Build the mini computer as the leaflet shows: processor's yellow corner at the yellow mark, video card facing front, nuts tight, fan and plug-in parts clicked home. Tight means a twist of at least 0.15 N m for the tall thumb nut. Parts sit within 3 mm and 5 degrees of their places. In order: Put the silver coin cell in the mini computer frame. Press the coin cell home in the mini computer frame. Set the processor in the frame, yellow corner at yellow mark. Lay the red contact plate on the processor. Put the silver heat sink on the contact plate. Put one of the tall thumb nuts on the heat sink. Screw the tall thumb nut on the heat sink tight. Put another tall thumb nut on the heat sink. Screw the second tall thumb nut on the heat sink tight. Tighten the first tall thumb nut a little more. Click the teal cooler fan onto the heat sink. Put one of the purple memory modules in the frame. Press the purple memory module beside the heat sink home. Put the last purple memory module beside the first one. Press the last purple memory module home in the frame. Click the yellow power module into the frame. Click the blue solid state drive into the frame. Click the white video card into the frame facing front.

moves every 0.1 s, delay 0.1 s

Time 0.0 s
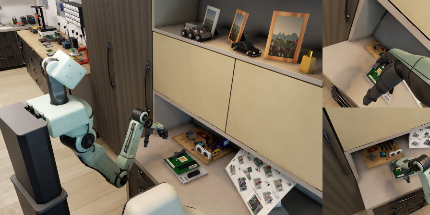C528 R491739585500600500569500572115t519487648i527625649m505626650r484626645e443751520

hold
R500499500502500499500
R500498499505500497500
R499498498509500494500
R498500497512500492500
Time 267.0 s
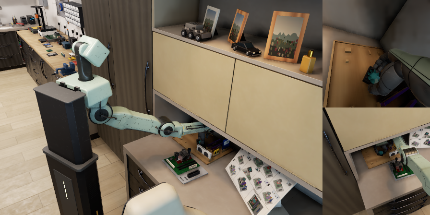C528 R574783646492599506508494600057t519517649i531593650m508592650r487549579e506708576

Rt503535492i499484497m499485496r500500496
Rt503536491i498483496m499484495
Rt503537491i498481496m500482495r500500497
Rr500500497
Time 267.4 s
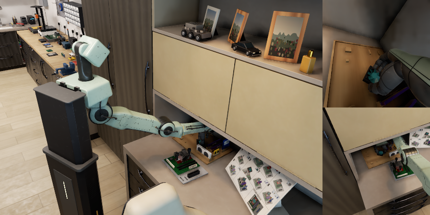C528 R574783646492599506508494600053t520520649i530592650m508592650r487549576e506708576

Rr500500497
Rm499482495r500501497
Rr500501497
hold
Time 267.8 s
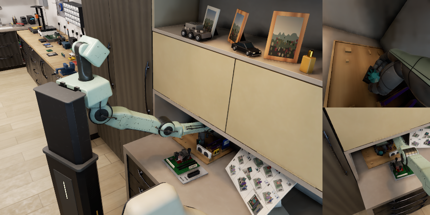C528 R574783646492599506508494600053t520520649i530591650m508591650r487549571e506708576

Rr500501497
hold
hold
Rt502537490r500501499
hold
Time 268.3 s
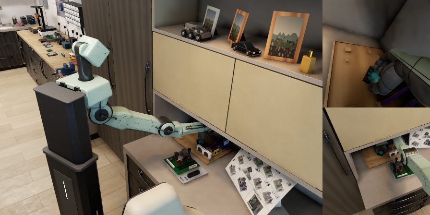C528 R574783646492599506508494600053t519520649i530591650m508592650r487551568e506708576

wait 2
R500496501
R499493501
R499491500501503499500
R497491498502505498500
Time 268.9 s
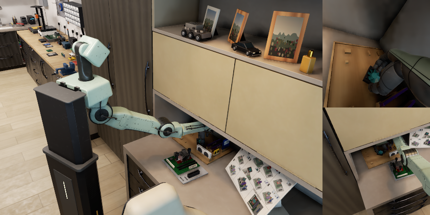C528 R574781646492599507509494599053t519520649i530591650m508592650r487551568e504713575

R496490498503506497500
R495490498503508497500
R495491497504510497500
R494491496504510497500
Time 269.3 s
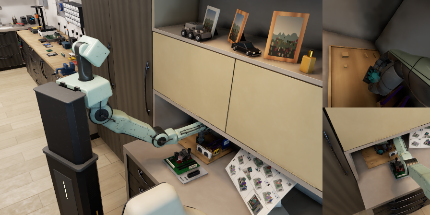C528 R573777645497599511519489598053t519520649i530591650m508592650r487551568e497724572

R493490495505512497500
R491490494506514497500
R490491492506516497500
R490490491506517496500
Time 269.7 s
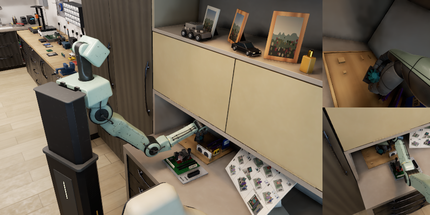C528 R569772643507598520540479589053t519520649i530591650m508592650r487551568e482740566

R489491490506517497500
R489492490506517498500
R489494490506518498500
R489495489505518499500
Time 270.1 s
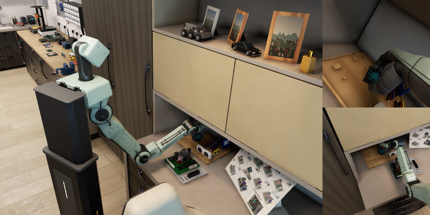C528 R565768639516595525558470576053t519520649i530591650m508592650r487551568e472748562

R489495488505517499500
R489495488505517499500
R489497488505518500500
R489497487504518500500
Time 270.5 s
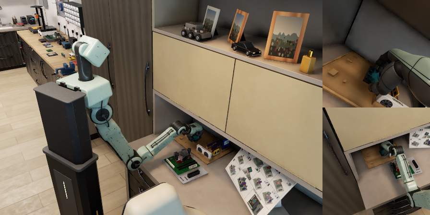C528 R561766634524593528576464554053t519520649i530591650m508592650r487551568e459754558

R489498487504518500500
R489498486504518501500
R489500486504518502500
R490501486503518502500
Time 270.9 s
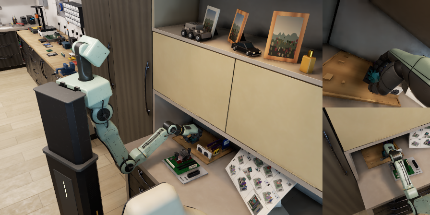C528 R556765628531591527588462529053t519520649i530591650m508592650r487551568e450758555

R491501487503516502500
R492501490502513502500
R495501493501509501500
hold
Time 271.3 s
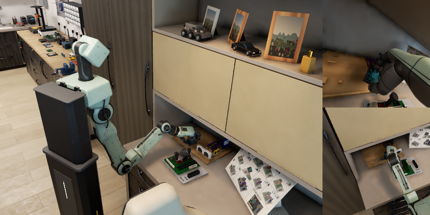C528 R552765622535591524593463506053t519520649i530591650m508592650r487551568e444759553

hold
hold
R500498500
R500492500e501492500
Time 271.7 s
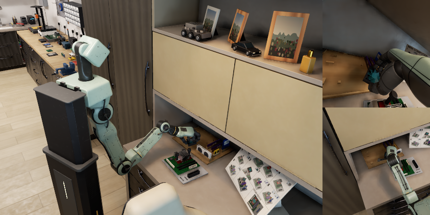C528 R552765622535591523593463505053t519520649i530591650m508592650r487551568e444759553

R500484500e500483500
R500477500e501478501
R499474500e502478502
R500475500e502479501
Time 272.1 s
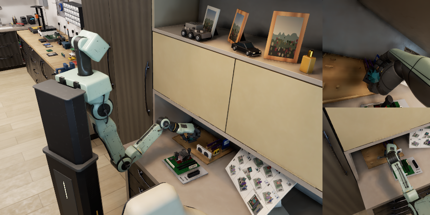C528 R552757622535591523593463506053t519520649i530591650m508592650r487551568e444753553

R500480500e501480500
R500482500e500480500
R500481500t501536491e500480500
R500481500e500480500
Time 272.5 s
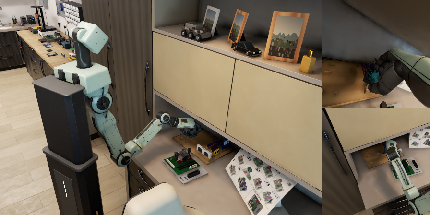C528 R553748622534591523593463506053t519520649i530591650m508592650r487551568e444744554

R499485500e499480499
R499493500e498487498
hold
hold
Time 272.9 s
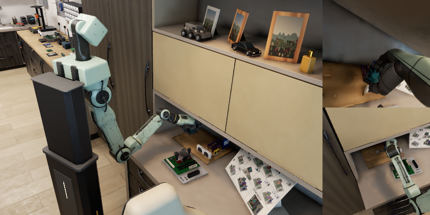C528 R552743622534591523593464506053t518520649i530591650m508592650r487551568e444737553

hold
Rt503537490i499482497
R500499499500501500500
R498499496501504501500
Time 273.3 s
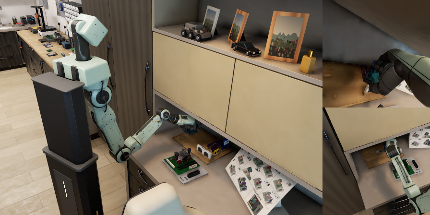C528 R552743622534591523593463505053t518520649i531591650m508592650r487551568e444737553

R496500493502508502500
R493502489502512503500
R491503487502516503500
R490504486501518504500
